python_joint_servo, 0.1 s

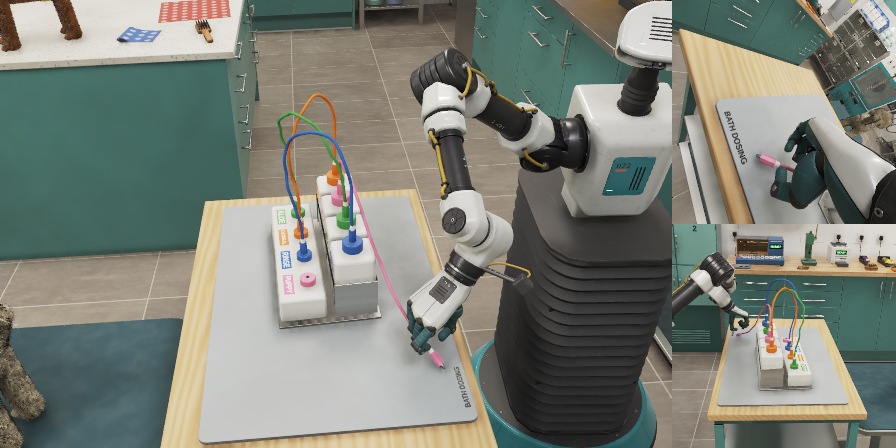R joints -13 135 98 -93 52 -100, 495 -454 896, -9 -8 -99, 65 -76 0, 13, tips 17 28 107, 17 67 108, 7 44 74, -10 41 66, -21 39 59. Torso joints 186. Base. Camera 1343 -591 1741, -82 -3 -57, -1 100 -3
arm.servo_j([-0.223, 2.352, 1.715, -1.624, 0.910, -1.746])
arm.gripper.move(0.013)
arm.move_thumb(0.017, 0.028, 0.107)
arm.move_index(0.017, 0.067, 0.108)
arm.move_middle(0.007, 0.044, 0.074)
arm.move_ring(-0.010, 0.041, 0.066)
arm.move_little(-0.021, 0.039, 0.059)
torso.move(0.186)
base.move(0.000, 0.000, 0.000)

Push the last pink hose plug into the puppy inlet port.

arm.servo_j([-0.219, 2.328, 1.727, -1.657, 0.892, -1.736])
arm.move_thumb(0.017, 0.027, 0.107)
arm.move_little(-0.022, 0.039, 0.059)
